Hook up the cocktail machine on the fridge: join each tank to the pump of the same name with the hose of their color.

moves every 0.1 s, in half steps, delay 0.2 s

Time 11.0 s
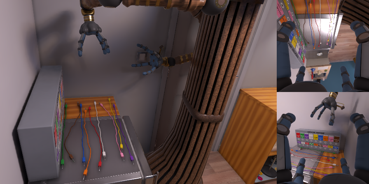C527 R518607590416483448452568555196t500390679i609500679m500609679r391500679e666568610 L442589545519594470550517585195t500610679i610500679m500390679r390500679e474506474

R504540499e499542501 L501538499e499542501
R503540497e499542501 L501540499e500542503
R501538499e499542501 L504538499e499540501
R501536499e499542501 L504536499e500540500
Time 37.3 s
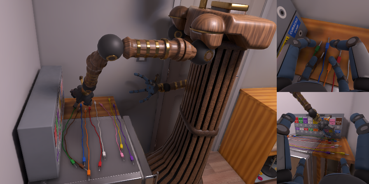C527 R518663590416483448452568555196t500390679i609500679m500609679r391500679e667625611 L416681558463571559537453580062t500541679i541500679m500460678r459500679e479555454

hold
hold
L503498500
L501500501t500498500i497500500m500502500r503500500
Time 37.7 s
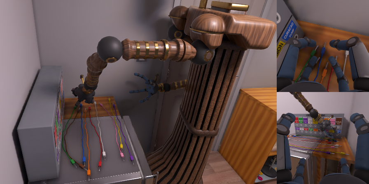C527 R518663590416483448452568555196t500390679i609500679m500609679r391500679e667625611 L417680562463570561534449579062t500541679i541500679m500460678r459500679e479557455

L497506511500498500500t500495500i495500500m500504500r505500500
L490514521i495500500r505500500
L487526527501498501500t500496500i495500500m500504500r505500500e494536522
L487536527501496501500t500496500i496500500m500504500r504500500e494548525
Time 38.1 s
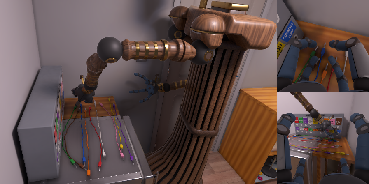C527 R518663590416483448452568555196t500390679i609500679m500609679r391500679e667625611 L416681563462570561534449579058t500539679i538500679m500461679r461500679e478558456

L493540515t500499500i498500499m500501500r502500499e497544520
L500538506t500496499i494500498m500505499r506500498e501542507
L503528500t500499500i499500500m500501500r501500500e503536500
L501514499t500498499i498500499m500502499r502500499e501520501
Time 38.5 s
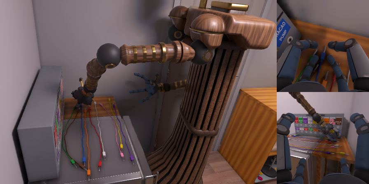C527 R518663590416483448452568555196t500390679i609500679m500609679r391500679e667625611 L413689568461569561533449579049t500534679i534500679m500465679r466500679e477566462

L501510499t500496499i494500498m500506498r506500498e501512501
L501510499t500500501i501500501m500500501r499500501e501512501
Lr496499502e500508503
Li504500502m499496502r493499503
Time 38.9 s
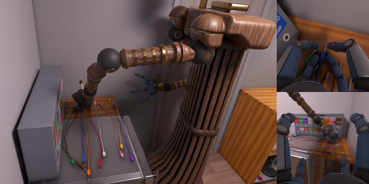C527 R518663590416483448452568555196t500390679i609500679m500609679r391500679e667625611 L413693568461569561533449579040t500530678i528500677m501470677r473501676e477571462

Lt500501500r493498502
Lm499497501r494498502
Lm499496502r495498502
Lt500496500i496500500m499502501r502499501
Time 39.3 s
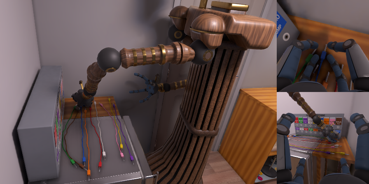C527 R518663590416483448452568555196t500390679i609500679m500609679r391500679e667625611 L413694568461570560532449580044t500532679i532500679m501469678r468501679e477571462

L504504499t500490500i490500500m499509500r509499500
L506506497t500488500i487500500m499513500r513499500
L506504497t500488500i487500500m499513500r513499500
L506504497t500497499i495500498m499504498r504500498
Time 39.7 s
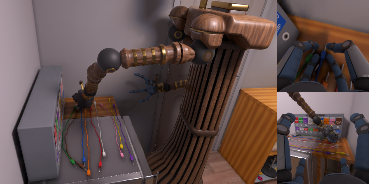C527 R518663590416483448452568555196t500390679i609500679m500609679r391500679e667625611 L413694568461569561533449580032t500525679i526500679m501473679r473501679e477571462

L503502497t500498497i494500495m499507495r506499495
L503502497t500497496i493500494m498509493r509498493
Lr509498495
L503498497
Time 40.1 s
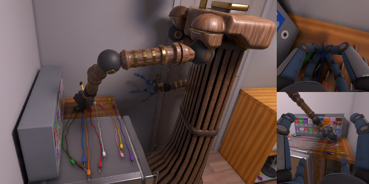C527 R518663590416483448452568555196t500390679i609500679m500609679r391500679e667625611 L414695567461569561533449579017t500518677i516500676m503482677r480502678e478572461

L503490497t500499500
L503482497
L504470496e500476492
L507462493e500468489
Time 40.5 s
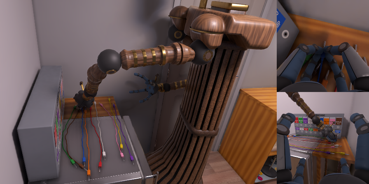C527 R518663590416483448452568555196t500390679i609500679m500609679r391500679e667625611 L414695567461569561533449579012t500515675i512500674m504483676r482504676e478572461

L509456492e500460489
L509456492e502460487
L504466493e500472494
L502480496e500484497
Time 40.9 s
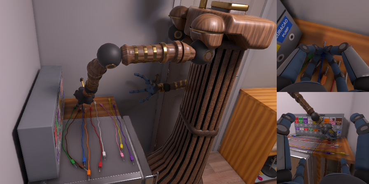C527 R518663590416483448452568555196t500390679i609500679m500609679r391500679e667625611 L415687566461569561533449579012t500515675i512500674m504483676r482504676e478565458

L504492499e500494500
Le500498500
hold
hold
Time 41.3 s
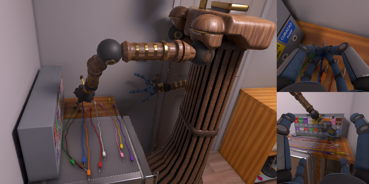C527 R518663590416483448452568555196t500390679i609500679m500609679r391500679e667625611 L416682565461569561533449579012t500515675i512500674m504483676r482504676e478560457

hold
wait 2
L501488507
L501480513500498500500
L499486520500492500500
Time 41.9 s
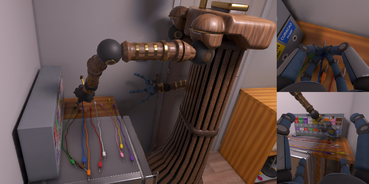C527 R518663590416483448452568555196t500390679i609500679m500609679r391500679e667625611 L416683565461569561533449579012t500515675i512500674m504483676r482504676e478560457

L497498525499484501500e491492537
L494502522497476500500e489492546
L491502511499468499500
L491500505499464499500
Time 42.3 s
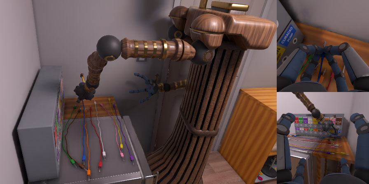C527 R518663590416483448452568555196t500390679i609500679m500609679r391500679e667625611 L415680569457569558528449581012t500515675i512500674m504483676r482504676e477557462

L491500503497462500500e494510531
L491502503499460501500e497536514
L492504500499460501500e500550503
L492502500497462500500e500550511
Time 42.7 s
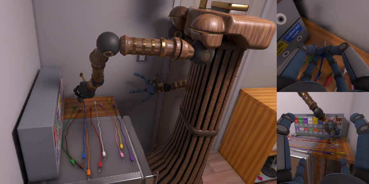C527 R518663590416483448452568555196t500390679i609500679m500609679r391500679e667625611 L412681570444570544505450586012t500515675i512500674m504483676r482504676e475556471

L492500500499462499500
L490500501499462499500
L490502501497462500500
L490500501499462501500
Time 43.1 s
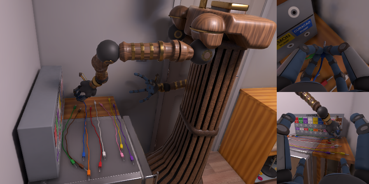C527 R518663590416483448452568555196t500390679i609500679m500609679r391500679e667624611 L409682570435571525479450584012t500515675i512500674m504483676r482504676e475565474

L489500500500462500500
L489500500499460499500
L489500500499460499500
L492500500500462500500
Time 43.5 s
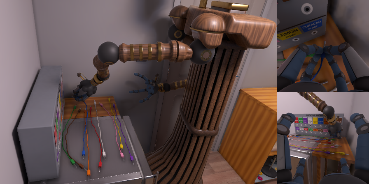C527 R518663590416483448452568555196t500390679i609500679m500609679r391500679e667625611 L406683569431572505455451575012t500515675i512500674m504483676r482504676e474570484

L490500498499464501500
L489500500497466500500
L490500498499468499500
L493498498500476500500
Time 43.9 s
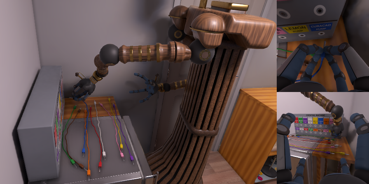C527 R518663590416483448452568555196t500390679i609500679m500609679r391500679e667625611 L403683568433573484435452559012t500515675i512500674m504483676r482504676e475575495

L499498499500486500500
L500498497500492500500
hold
hold
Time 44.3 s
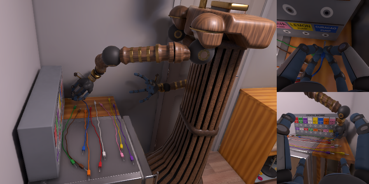C527 R518663591416483448452568555196t500390679i609500679m500609679r391500679e667625611 L402684568438573472424453546012t500515675i512500674m504483676r482504676e476579503

hold
hold
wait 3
L485494495504500490500
L469490491508502482500
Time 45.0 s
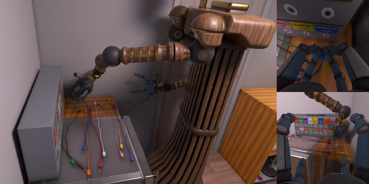C527 R518663591416483448452568555196t500390679i609500679m500609679r391500679e667625611 L402684568438573471424453545012t500515675i512500674m504483676r482504676e476579503

L469492488506500486500
L479498490503500494500
L486504494
L490508496498500504500
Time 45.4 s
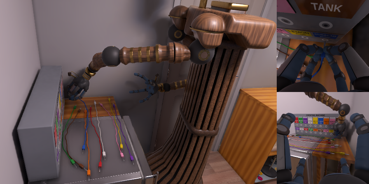C527 R518663590416483448452568555196t500390679i609500679m500609679r391500679e667625611 L396683566446580474420459544012t500515675i512500674m504483676r482504676e476579501

L493508496497500511500
L496504496497500514500
L496500496497500514500
L496498498497500511500
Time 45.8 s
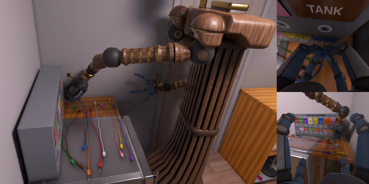C527 R518663591416483448452568555196t500390679i609500679m500609679r391500679e667625611 L394685566443578473421457544012t500515675i512500674m504483676r482504676e476581503

L497498497
Le498496507
hold
hold
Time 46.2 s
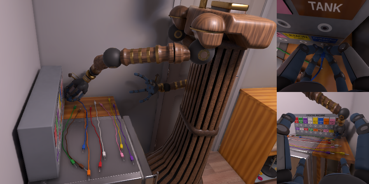C527 R518663591416483448452568555196t500390679i609500679m500609679r391500679e667625611 L393685565437573472424453545013t500515675i512500673m504483676r482503676e477582504

hold
hold
L499500496
L497502497t500495497i494500496m496512493r512497493
L493502496t500489493i485500490m496521487r521497487
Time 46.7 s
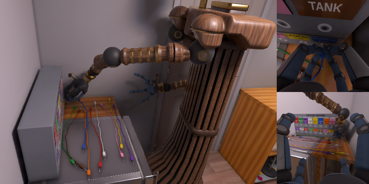C527 R518663591416483448452568555196t500390679i609500679m500609679r391500679e667625611 L393685565437573472425452545013t500515675i512500673m504483676r482503676e476581504

L492500494t500488493i483500489m496523486r523496485
L490498493t500493496i487501492m497520488r520496488
L489500491t500491494i484501489m497522486r523495485
Lr523495486
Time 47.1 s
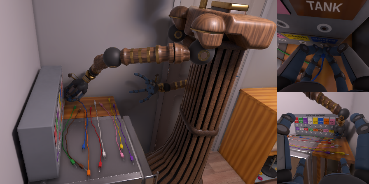C527 R518663591416483448452568555196t500390679i609500679m500609679r391500679e667625611 L392685565437573472425452545008t500511673i510499672m503484675r483505675e476581505

L497500497
hold
hold
L499498496t500492495i486501491m497519489r520496488
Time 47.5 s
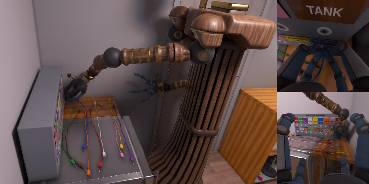C527 R518663590416483448452568555196t500390679i609500679m500609679r391500679e667625611 L391685565437572472425452545007t500511674i510500672m504485675r484505675e477582505

Lt500497498i494500497m499508496r508498496
L500496497t500501500i501500500m500499500r499500500
L504496499501500501500
L520504503498508507500t500501500i501500500
L539510510498514513500t500506505i508501506m496494503r495495503
L551512513498516516500t500504505i506501506
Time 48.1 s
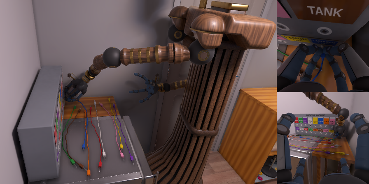C527 R518663591416483448452568555196t500390679i609500679m500609679r391500679e667625611 L391685565436572472426451546011t500513674i511499673m504482676r482506676e476581504

L549510514497516514500t500504502i506500503m497498501r498495501
L532506508497510508500t500501499
L513502502t500499499i498500499m499504499r504500499
L501500499i498500500r503500500
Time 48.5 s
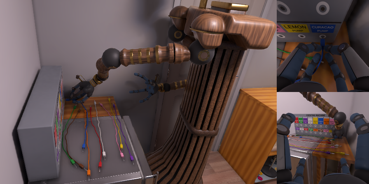C527 R518663590416483448452568555196t500390679i609500679m500609679r391500679e667625611 L400687568427565478436446554021t500518679i519500678m501478678r478500678e476582501

Lt500499501i500500501m500500501r500500501
Lt500497501i498500501m500502501r502500501
Lt500497501i497500501r503500501
Lt500497500m500504500r504500500
